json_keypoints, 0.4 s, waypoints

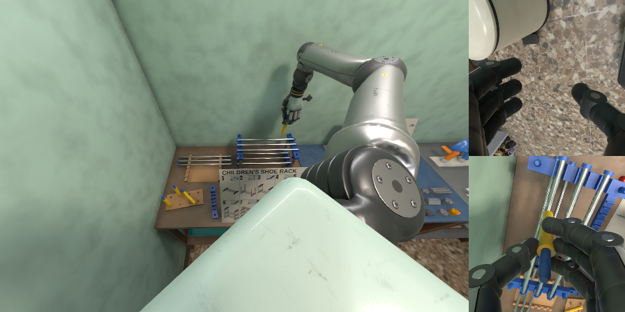R 419 -697 1084, 1 2 -100, -94 34 0, 11, tips 0 -16 145, 23 4 144, 0 12 144, -23 5 144. L -193 315 524, -32 25 -91, 50 -77 -39, 50, tips 0 34 145, 23 -33 147, 0 -33 147, -23 -33 147. Base. Head -41 52. Camera 108 -53 1615, 47 -41 -78, -66 -75 0
{"right": {"points": [418.0, -699.2, 1203.9, 433.6, -701.9, 1084.0, 404.8, -691.6, 1083.9], "thumb": [0.0, -15.8, 145.3], "index": [23.0, 4.5, 144.3], "middle": [0.0, 12.5, 144.4], "ring": [-23.0, 4.7, 144.1]}, "left": {"points": [-154.2, 284.4, 633.5, -175.6, 288.1, 510.5, -210.5, 342.0, 537.9], "thumb": [0.0, 34.5, 144.8], "index": [23.0, -33.1, 146.6], "middle": [0.0, -33.1, 146.6], "ring": [-23.0, -33.1, 146.6]}, "base": [0.0, 0.0, 0.000], "head": [-0.722, 0.901]}

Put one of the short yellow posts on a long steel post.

{"right": {"points": [405.2, -764.6, 1189.0, 415.5, -766.5, 1069.1, 396.7, -759.7, 1069.0], "thumb": [0.0, 2.2, 137.2], "index": [23.0, 4.1, 144.1], "middle": [0.0, -7.7, 134.8], "ring": [-23.0, 4.6, 143.7]}, "left": {"points": [-154.0, 284.8, 633.5, -175.4, 288.2, 510.4, -210.4, 342.2, 537.9], "thumb": [0.0, 34.8, 144.9], "index": [23.0, -33.3, 146.7], "middle": [0.0, -33.3, 146.7], "ring": [-23.0, -33.3, 146.7]}, "base": [-0.1, -0.1, 0.000], "head": [-0.721, 0.900]}
